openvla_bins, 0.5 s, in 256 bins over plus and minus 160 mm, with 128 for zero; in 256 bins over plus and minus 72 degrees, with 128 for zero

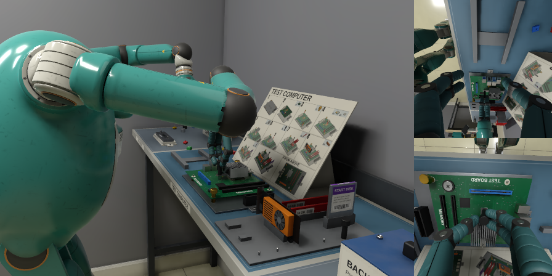R 39 66 1009, -1 97 23, -43 -21 88, 10, tips 0 -15 146, 12 13 147, -12 13 147. L -61 -70 1204, 11 98 -13, 94 -6 34, 68, tips 0 43 145, 12 -42 147, -12 -42 147. Base. Camera 1223, 2 -97 -23

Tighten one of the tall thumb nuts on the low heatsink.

129 127 129 129 40 108 43 128 124 128 128 132 128 128 132 128 128 128 128 128 128 128 138 128 128 128 128 128 128 128 128 128 128 128 128
